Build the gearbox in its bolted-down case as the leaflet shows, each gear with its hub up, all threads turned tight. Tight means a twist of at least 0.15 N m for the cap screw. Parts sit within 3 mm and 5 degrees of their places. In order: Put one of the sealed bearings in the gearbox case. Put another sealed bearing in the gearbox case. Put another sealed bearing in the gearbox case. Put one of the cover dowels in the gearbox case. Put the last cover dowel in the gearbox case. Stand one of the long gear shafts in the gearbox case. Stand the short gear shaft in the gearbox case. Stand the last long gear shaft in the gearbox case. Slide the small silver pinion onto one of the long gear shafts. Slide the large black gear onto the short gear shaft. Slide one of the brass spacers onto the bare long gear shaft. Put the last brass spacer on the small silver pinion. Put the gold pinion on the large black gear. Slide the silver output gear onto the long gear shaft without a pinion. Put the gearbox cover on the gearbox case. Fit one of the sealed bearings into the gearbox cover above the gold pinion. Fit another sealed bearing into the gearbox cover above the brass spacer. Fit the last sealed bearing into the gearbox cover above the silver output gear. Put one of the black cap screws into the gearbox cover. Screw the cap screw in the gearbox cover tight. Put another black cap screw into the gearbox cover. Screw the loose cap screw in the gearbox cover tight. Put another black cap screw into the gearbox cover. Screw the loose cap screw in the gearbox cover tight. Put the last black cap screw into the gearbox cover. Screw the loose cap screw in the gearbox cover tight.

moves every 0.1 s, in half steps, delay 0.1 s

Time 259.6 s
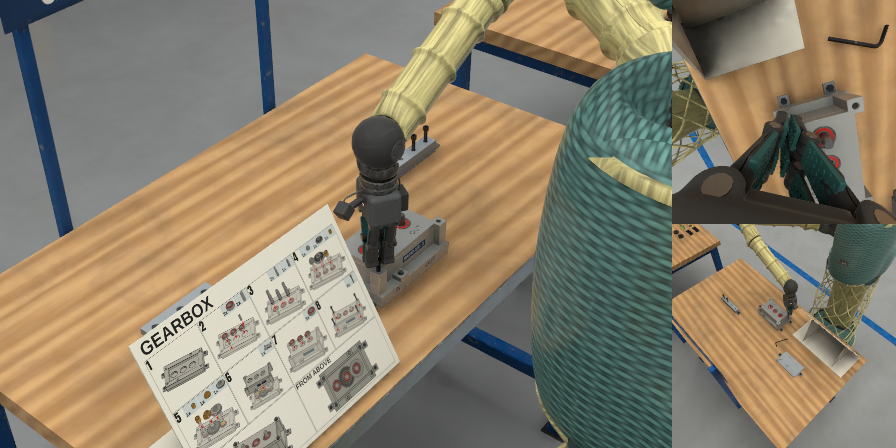C538 R511788600500600500470500595004e586676677

R500512498
R500512500
R500508500
hold
hold
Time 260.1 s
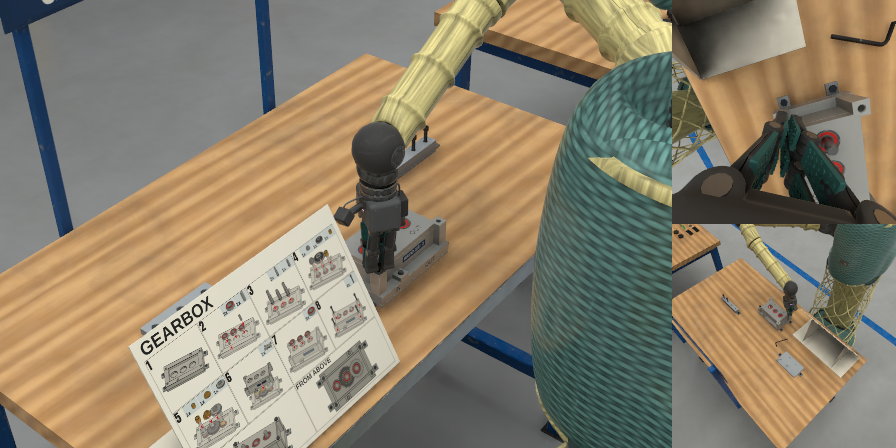C538 R511790600500600500470500595004e585677677

hold
R500502500502526500500
R500502500502554500500e506512505
R500502500500578500500
R500502500500594500500
R500502500500600500500e507516505
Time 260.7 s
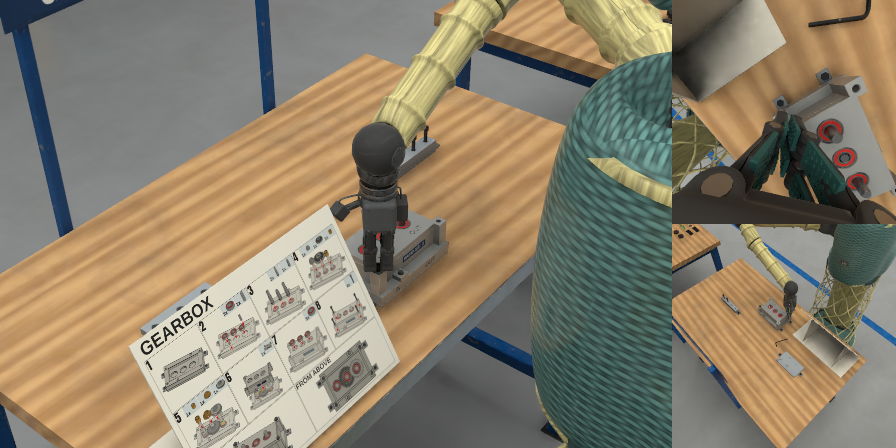C538 R511790600499600501514499599004e586679677

R500502500500602500500
R500502500500602500500e509522505
R500502500500602500500
R500502500500602500500
R500502500500602500500e506518503
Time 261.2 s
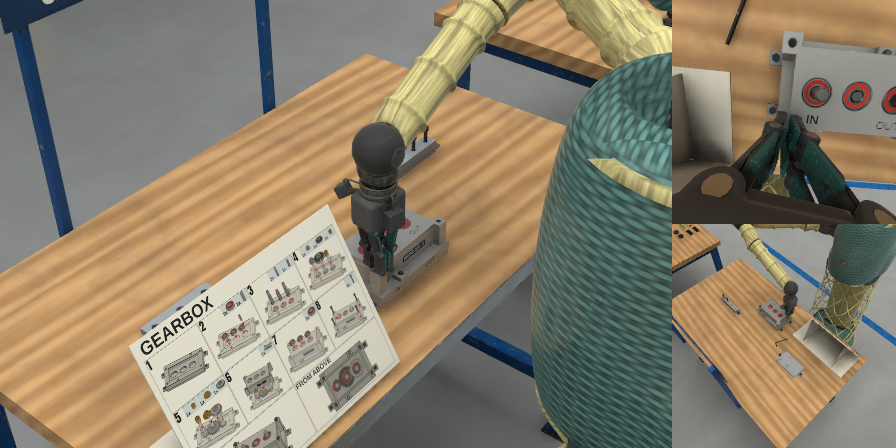C538 R511790600499600501588500547004e588684678

R500502500500604500500
R500502500500604500500e506518503
R500502500500600500500
R500502500500584500500e508520503
R500502500500566500511
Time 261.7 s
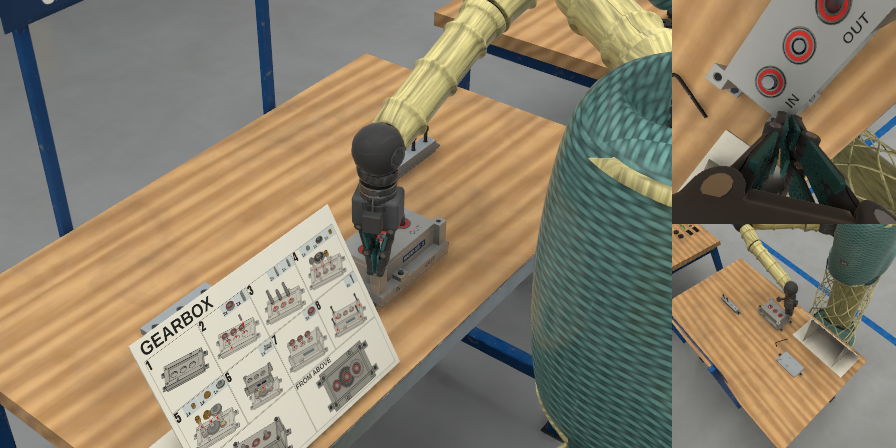C538 R511790600500600501593501464003e589687679

R500502500500538500500
R500502500500514500500
hold
hold
hold
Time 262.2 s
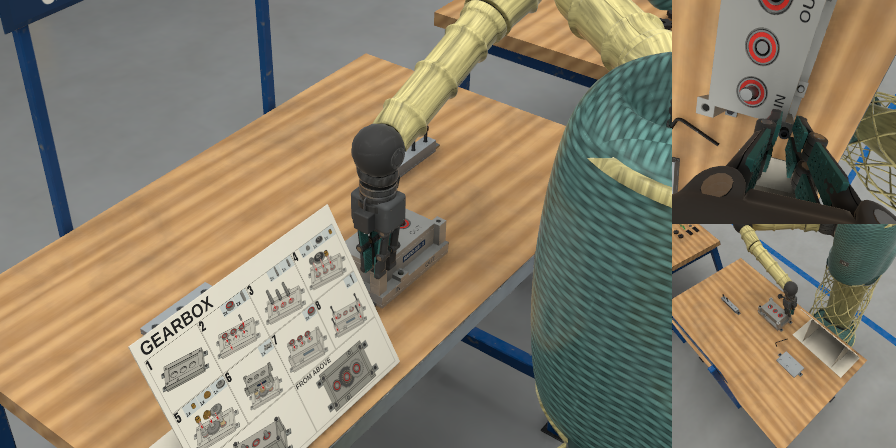C538 R511791600500600501578501437017e590689679

R500496498500476500500
R498494500500450500500
R498496500500426500500e498486500
R500498498500408500500
R502500498500400500500e498488500
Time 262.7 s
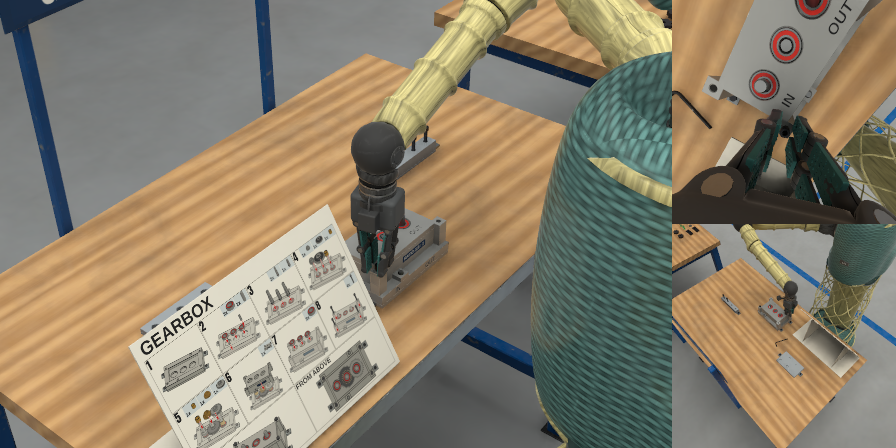C538 R511790600500600500597500475017e589686679

R500500500500398500500
R500500500500398500500
R498498500500398500500e494484497
R498498498500398500500
R500500498500398500500
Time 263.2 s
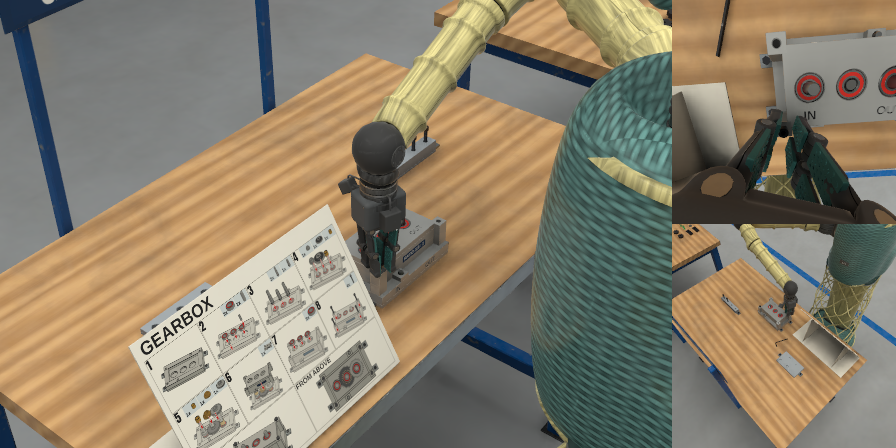C538 R511790600499600500576500565017e588682678

R500500500500398500500e494484497
R500498500500398500500
R502500500500398500500e496486498
R500500498500402500500
R498500498500418500500e494492497
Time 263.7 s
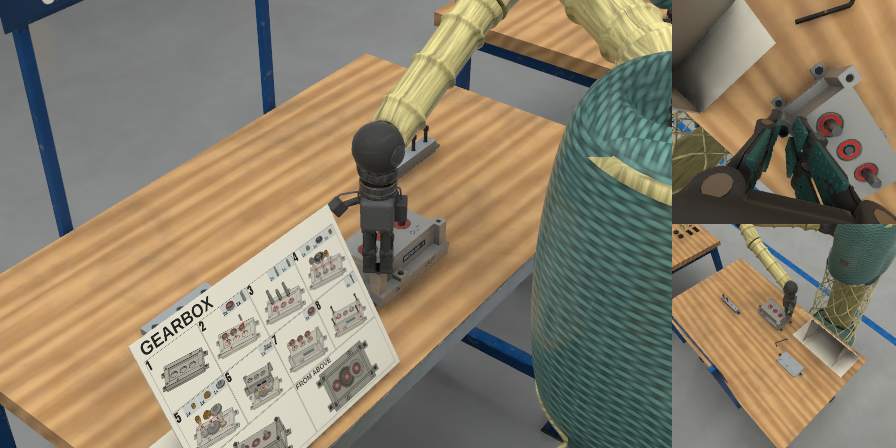C538 R511790600500600500500500600017e586679677

R498498500502438500483
R500500500500466500500
hold
hold
R500500500502500500500
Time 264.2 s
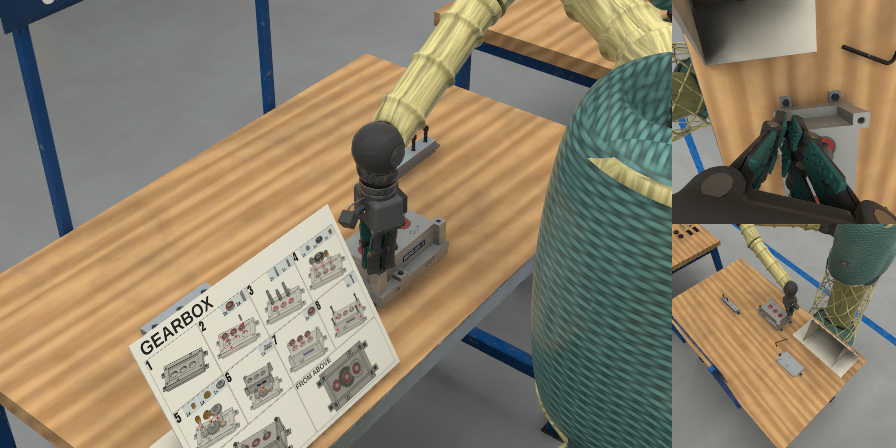C538 R511790600500600500455500589006e585677676

hold
hold
R500500500500524500500
R500500500500550500500
R500500500500574500500e507514505
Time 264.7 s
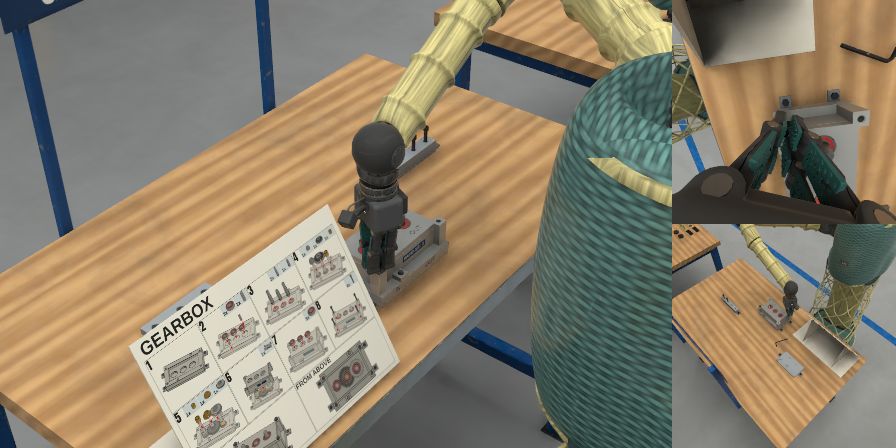C538 R511790600500600501461499592006e585677676

R500500500500592500500
R500500500500600500500e506518503
R500500500500602500500
R500500500500602500500e509518505
R500500500500602500500
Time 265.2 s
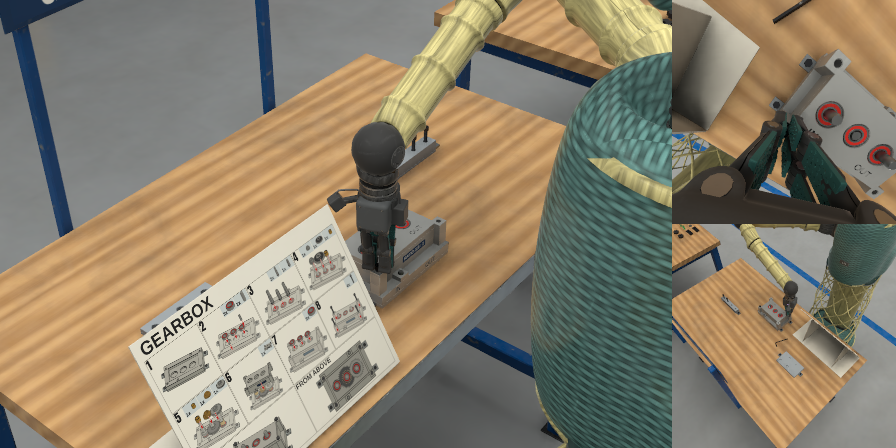C538 R511790600500600501550500587006e587682678

R500500500500602500500e506516503
R500500500500602500500
R500500500500602500500e508520503
R500500500500602500500
R500500500500602500500
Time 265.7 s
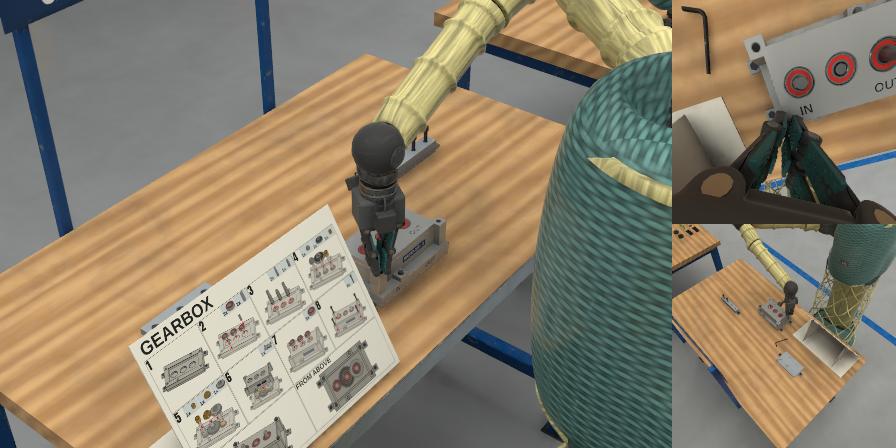C538 R511790600500600501598500518006e589685678

R500500500500600500500e508518503
R500500500500584500500
R500500500500562500510
R500500500500534500500
hold
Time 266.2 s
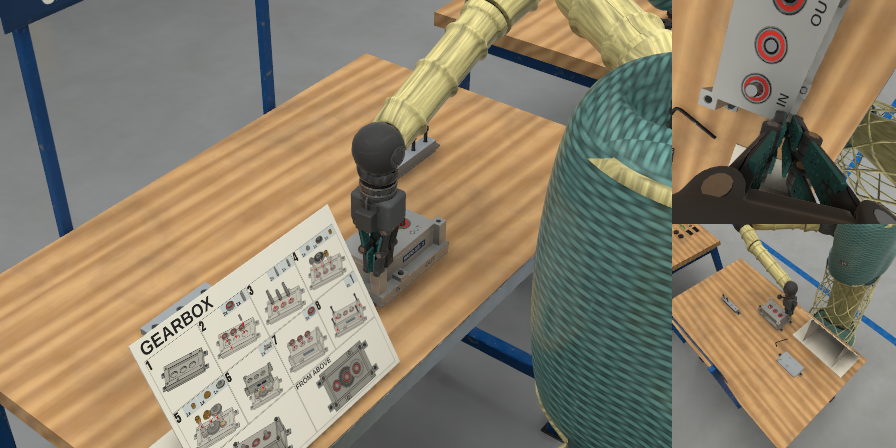C538 R511790600500600500579501438016e590689679

hold
hold
hold
R500500498500476500500
R500500498500450500500e498494500
R498498500500426500500
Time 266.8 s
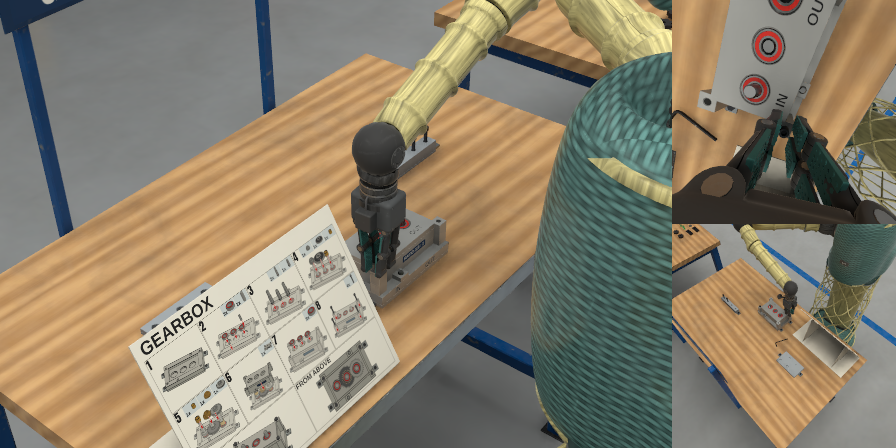C538 R511790600500600500588501452017e590688679

R500498500500408500500e494486497
R500500500500400500500
R500500500500398500500e494488497
R500500498500398500500
R500500498500398500500
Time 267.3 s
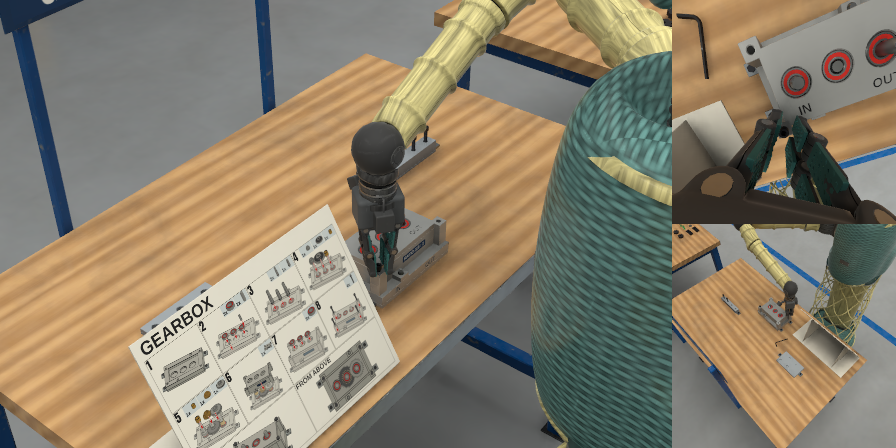C538 R512790600500600500592500540017e588684678

R498498500500398500500e491484495
R500498500500398500500
R500500498500398500500e494488497
R500498498500398502500
R500500500500398500500
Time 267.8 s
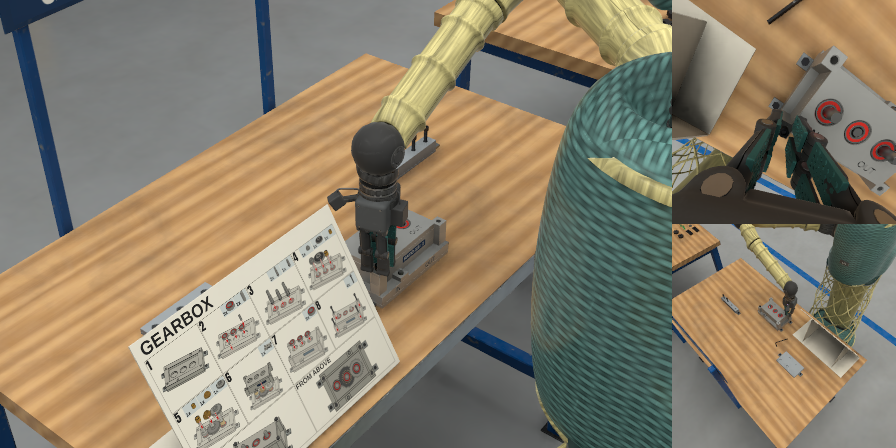C538 R511790600500600500529500596017e587681677

R500500500500402500500e493488495
R498498498500418500500
R500498498500438500483
R500500500500466500500
R500500500500488500500
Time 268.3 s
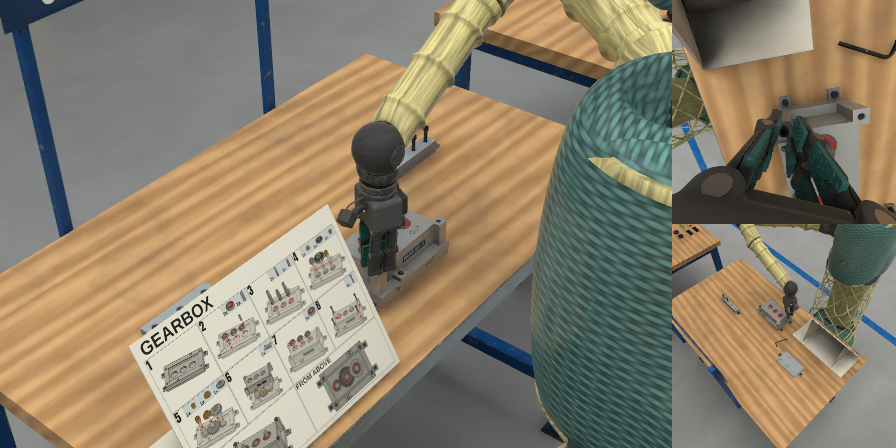C538 R511790600500600500456500590012e585677676

hold
hold
hold
R500500500502524500500
R500500500502550500500e506512505
R500500500500574500500
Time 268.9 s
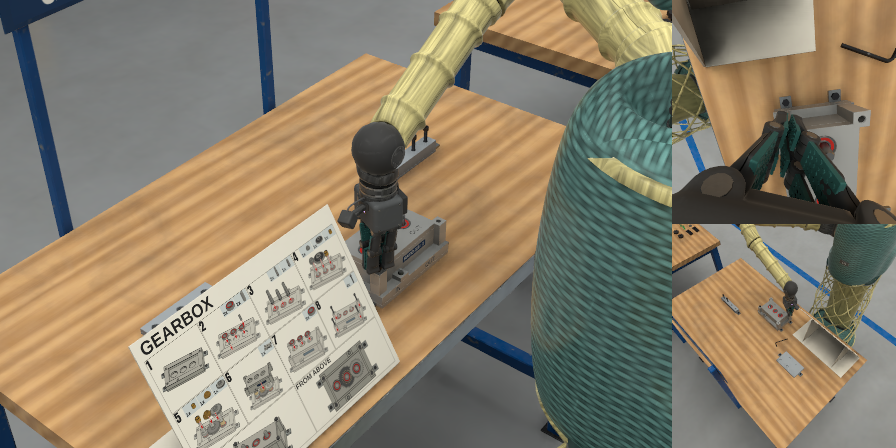C538 R511790600500600500461499592004e585677676

R500500500500592500500
R500500500500602500500e506516503
R500500500500602500500
R500500500500602500500e509520505
R500500500500602500500
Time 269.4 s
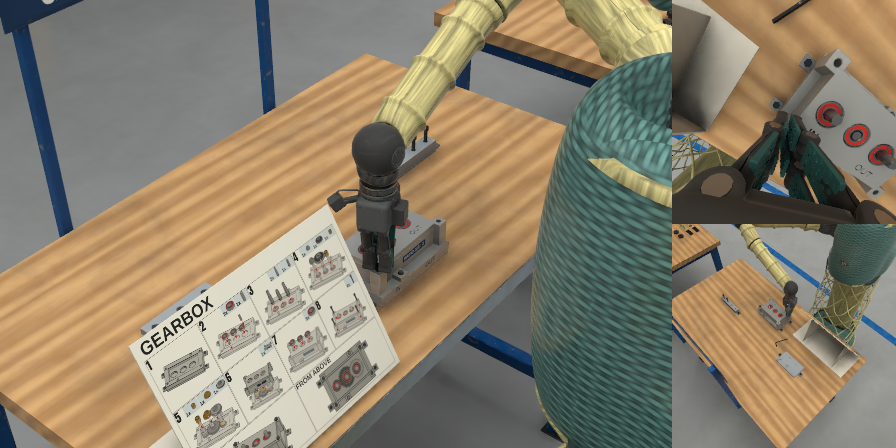C538 R511790600499600501550500587003e587682678

R500500500500602500500
R500500500500602500500e506514503
R500500500500602500500
R500500500500602500500e508522503
R500500500500602500500
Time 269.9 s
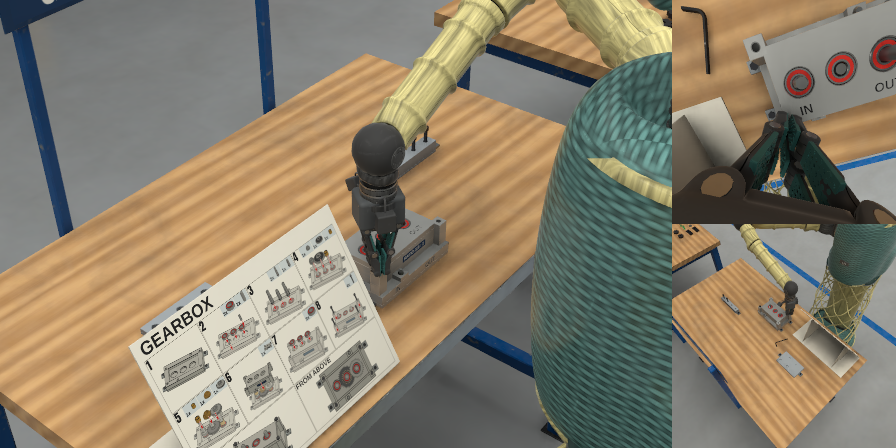C538 R511790600500600501600500509003e589686679

R500500500500598500500
R500500500500582500500e506512503
R500500500500562500511
R500500500500536500500
hold
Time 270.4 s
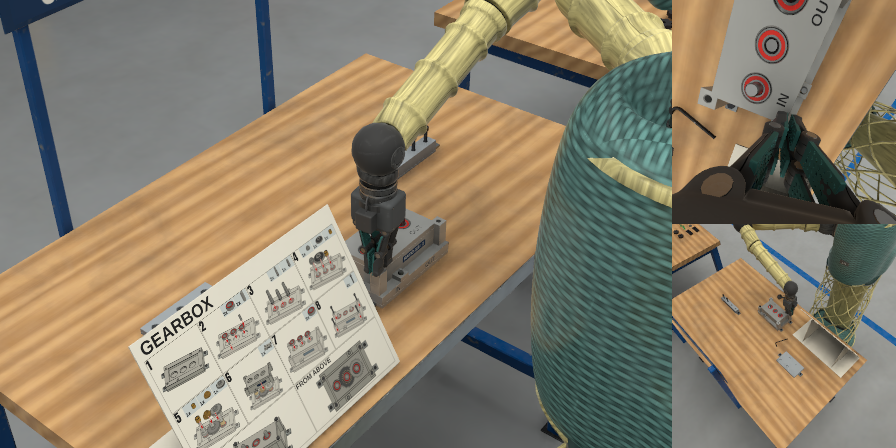C538 R511790600500600501581501441006e590689679

hold
hold
hold
R500500498500476500500
R500500500500450500500e500498500
R498498500500426500500
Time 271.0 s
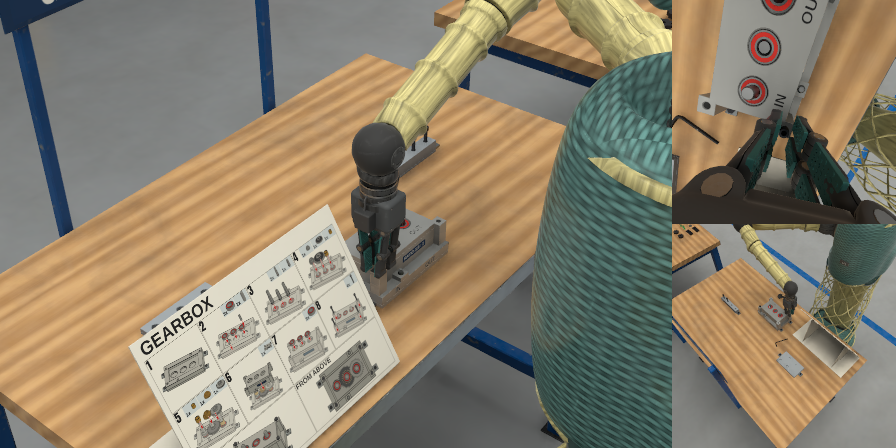C538 R511790600500600501585501447017e590688679

R500500498500408500500
R500500498500400500500e492482497
R500498500500398500500
R500498500500398500500e493486495
R500500500500398500500
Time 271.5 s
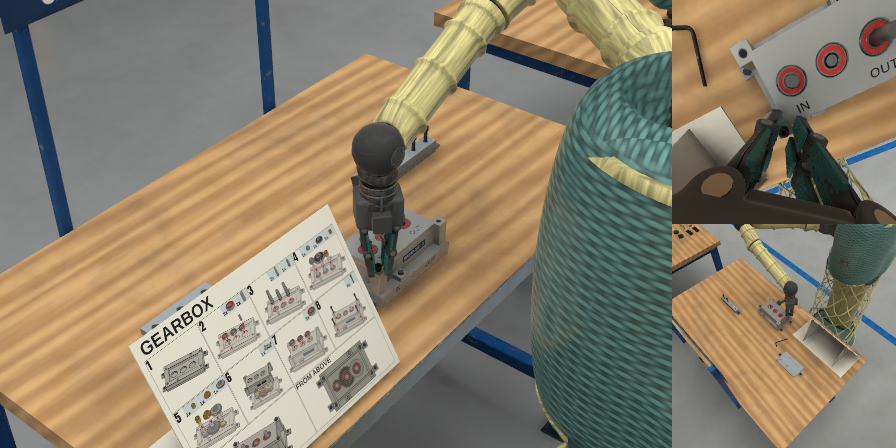C538 R511790600500600500598500522017e589685678

R498500500500398500500e494490497
R498498498500398500500
R500500498500398500500
R500500498500398500500e491484495
R500498500500398500500
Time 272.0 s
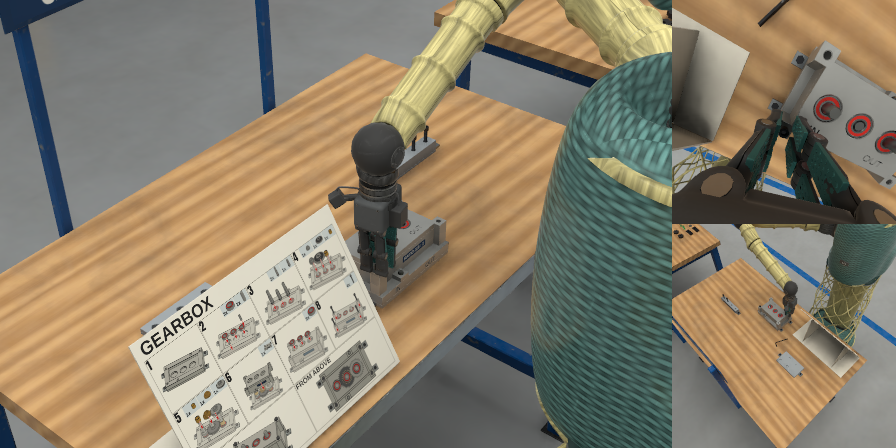C538 R511790600500600500538500592017e587681677

R500500500500402500500e494484497
R500500500500418500500
R500500498500438500483
R500498498500466500500e498498498
R500498498500488500500
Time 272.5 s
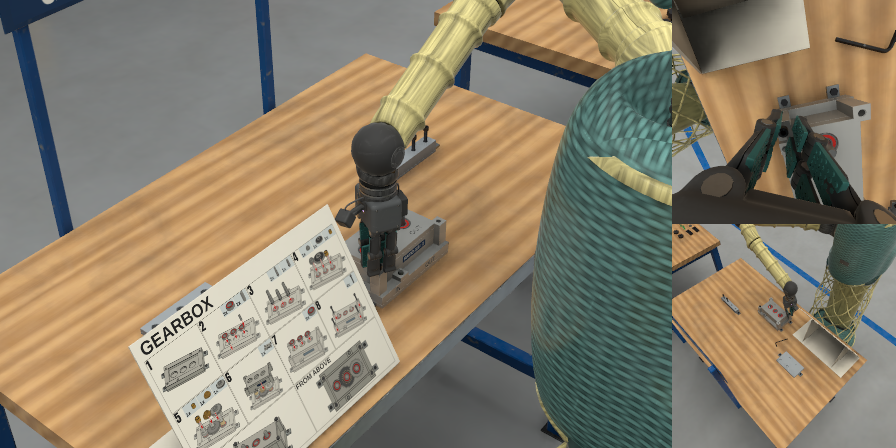C538 R511790600500600500459500591017e585677676

hold
hold
hold
R500498500502524500500
R500498500502550500500
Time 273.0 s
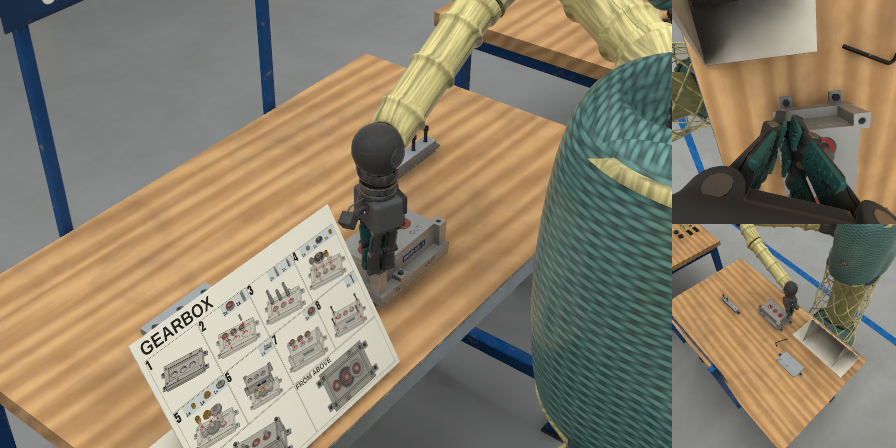C538 R511790600500600501461499592006e585677676

R500498500500574500500e506514503
R500498500500592500500
R500498500500600500500e509520505
R500500500500602500500
R500500500500602500500
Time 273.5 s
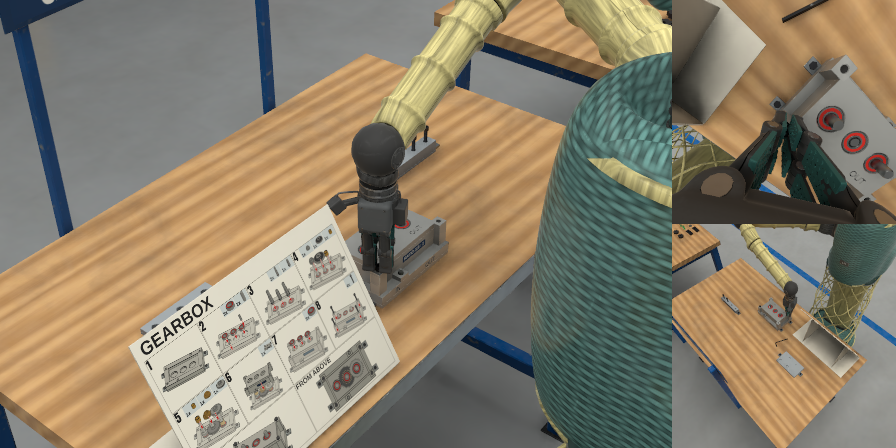C538 R511790600500600501533499594006e586680677

R500500500500602500500e506514503
R500500500500602500500
R500500500500602500500e509518505
R500500500500602500500
R500500500500602500500e508520503
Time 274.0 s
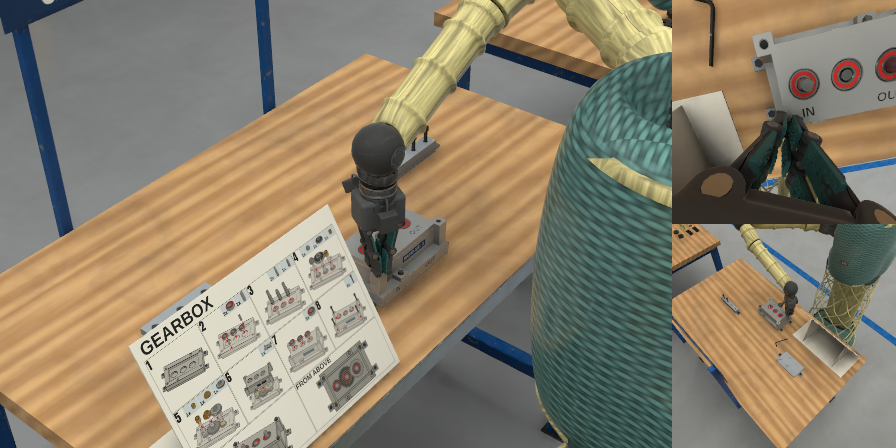C538 R511790600500600500598500518006e589685678

R500500500500602500500
R500500500500598500500
R500500500500582500500e506512503
R500500500500562500510
R500498500500536500500
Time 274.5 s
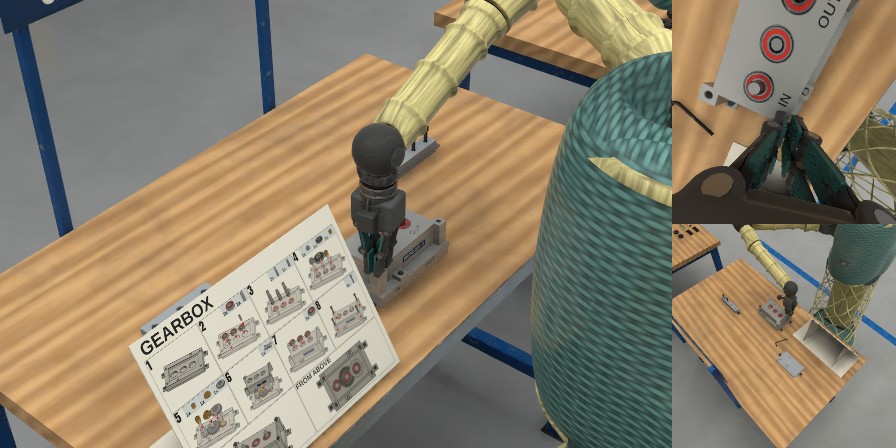C538 R511791600500600500581501441007e590689679

hold
hold
hold
hold
R500500498500476500500
R500500498500450500500e498494500
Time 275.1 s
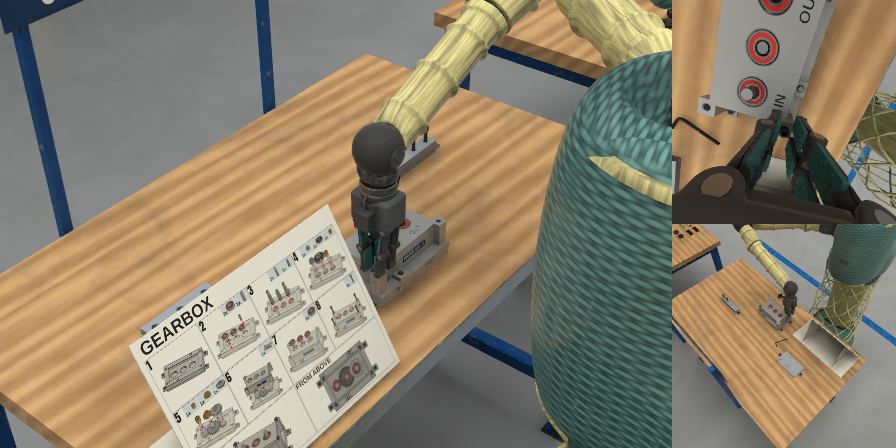C538 R511790600500600500579501439017e590689679

R498500500500426500500
R500500500500408500500e493490495
R500500500500400500500
R500500498500398500500e496486500
R500498498500398500500
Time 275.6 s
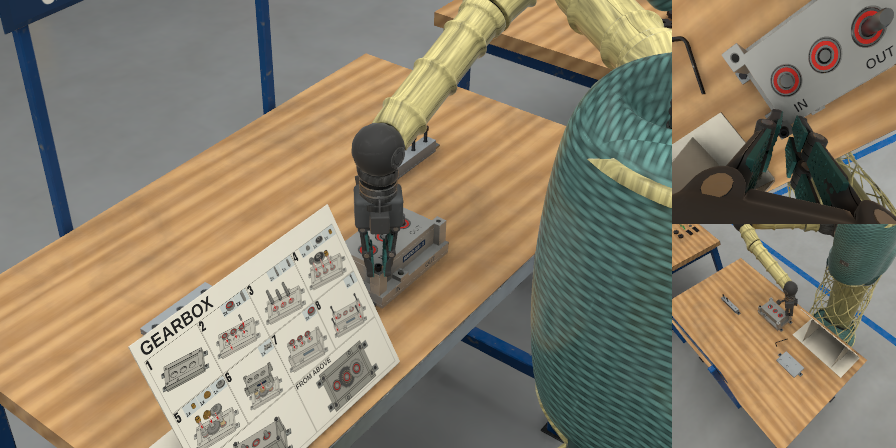C538 R511790600500600500598500522017e589685678

R500500500500398500500
R498500500500398500500e494486497
R500500498500398500500
R500500498500398500500
R500498500500398500500e494484497
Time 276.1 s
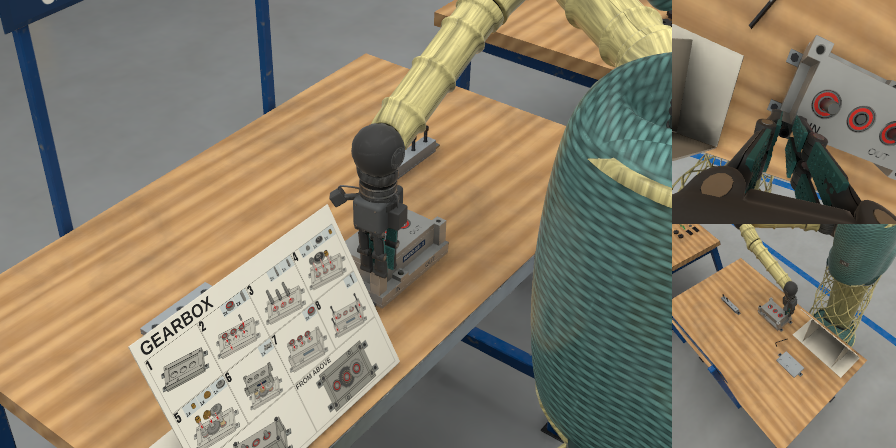C538 R511791600500600500547500588017e587682678

R500498500502398500500
R500500500500402500500e493488495
R500500498500416500500
R500498498500438500483
R500498500500466500500
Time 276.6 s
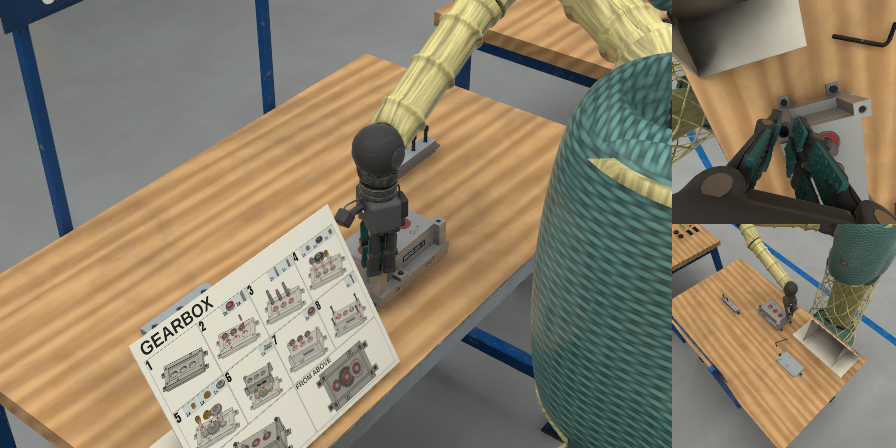C538 R511790600500600501459499591014e585677676

hold
R500500500
hold
hold
R500500500500524500500e504510502
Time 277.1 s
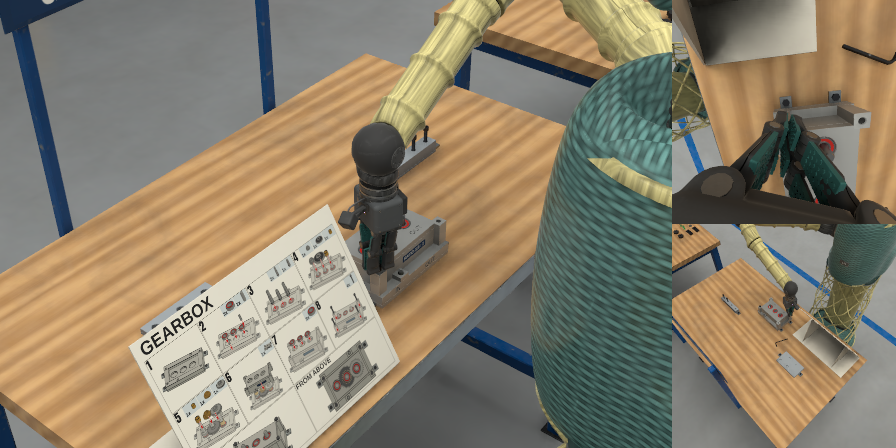C538 R511790600500600500455500589004e585677676

R500500500500550500500
R500500500500574500500
R500500500500592500500e506516503
R500500500500600500500
R500500500500602500500e509518505
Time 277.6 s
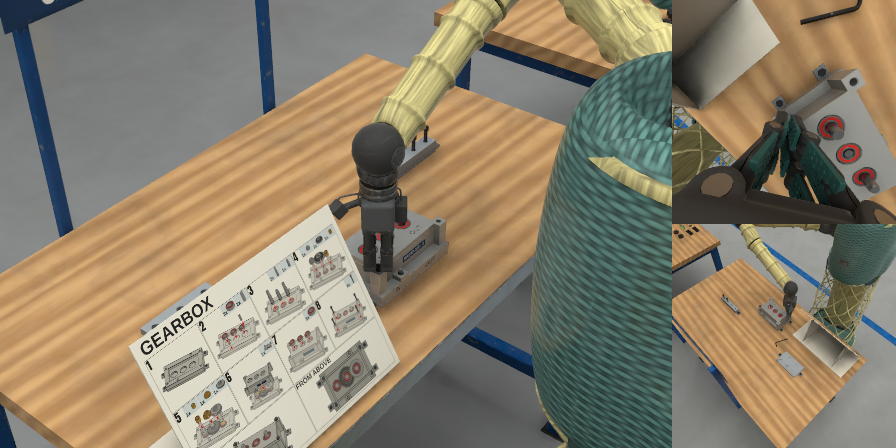C538 R511790600500600500515500599004e586679677

R500500500500602500500
R500500500500602500500e509516505
R500500500500602500500
R500500500500602500500e506516503
R500500500500602500500
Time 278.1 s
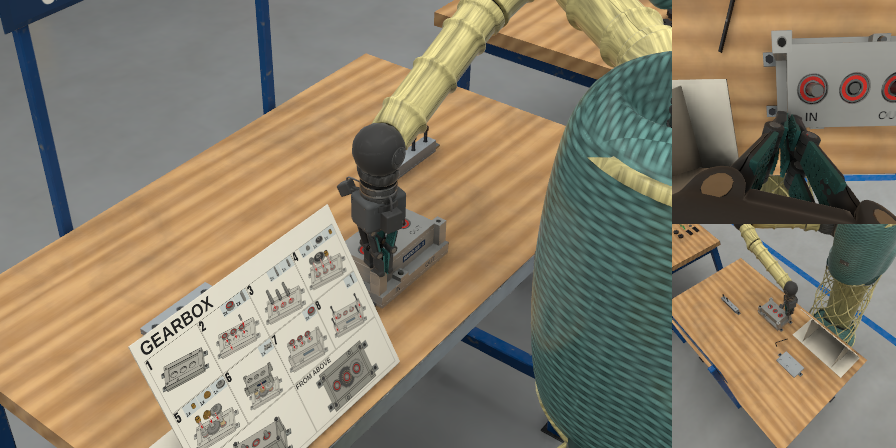C538 R511791600499600500593500536004e588684678

R500500500500602500500e508520503
R500500500500602500500
R500500500500598500500
R500500500500582500500e506514503
R500500500500562500511
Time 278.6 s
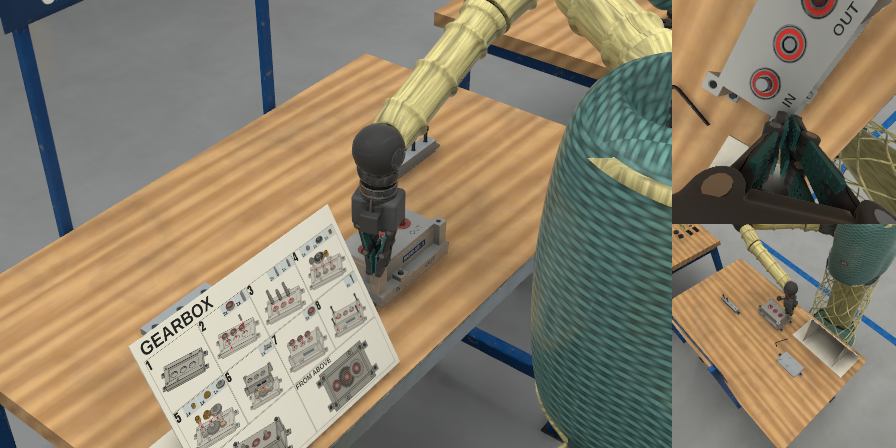C538 R511791600499600501590501456004e589687679

R500500500500536500500
hold
hold
hold
hold
R500500498500476500500
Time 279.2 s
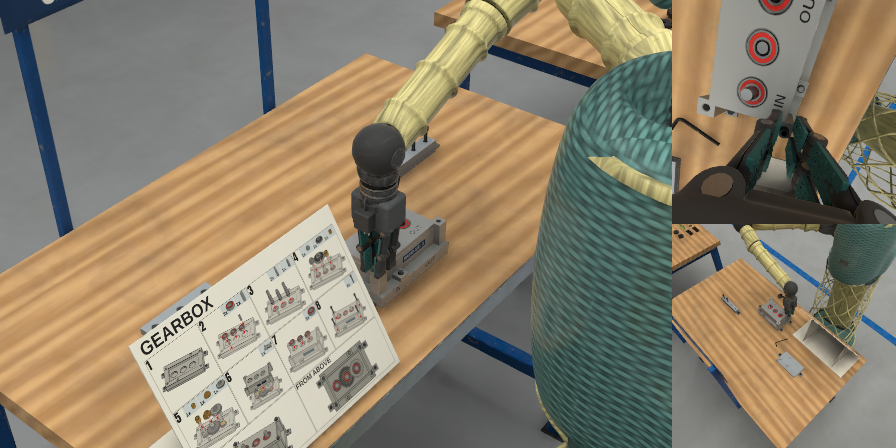C538 R511791600499600501578501437017e590689679

R500500500500450500500e500496500
R498500500500426500500
R500500498500408500500
R500498498500398500500e494484497
R500498500500398500500
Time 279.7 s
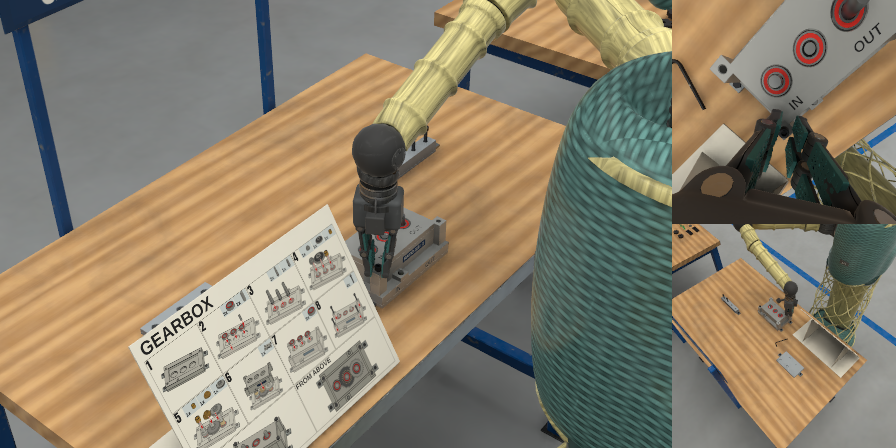C538 R511791600499600501600501494017e589687679

R500500500500398500500e494484497
R500500500500398500500
R498498498502398500500e492488497
R500500498502398500500
R500500498500398500500
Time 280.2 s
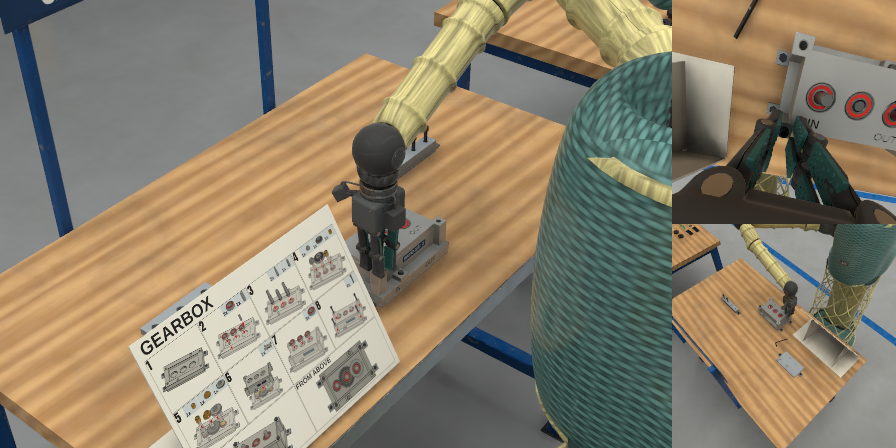C538 R511791600499600501562500578017e588683678

R500498500500398500500e493484495
R500498500500398498500
R500500500500402500500e493486495
R498500500500418500500
R500500498500438500483
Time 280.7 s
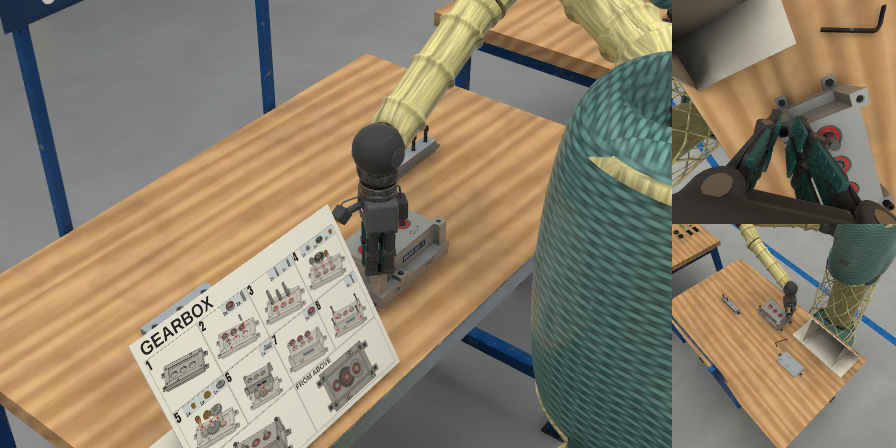C538 R511791600499600500469499595017e585677676

R500498498500466500500e500496500
hold
hold
hold
hold
R500500500500524500500
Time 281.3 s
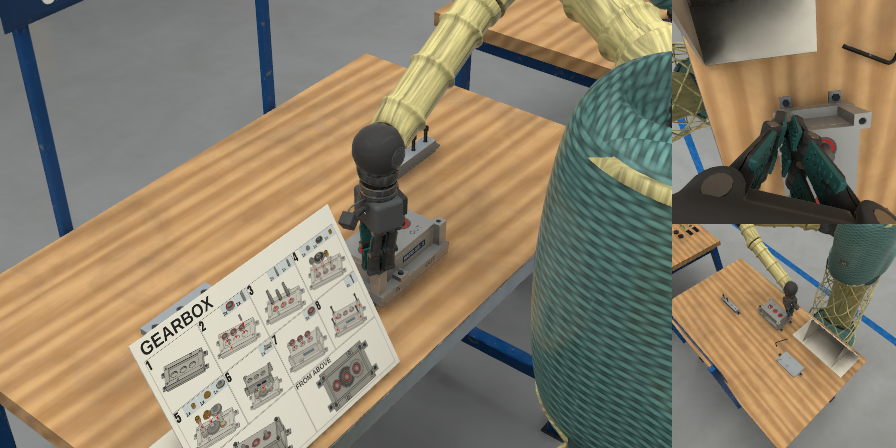C538 R511791600499600500455500589006e585677676

R500500500500550500500
R500500500500574500500e506514503
R500500500500592500500
R500500500500600500500e506518503
R500500500500602500500
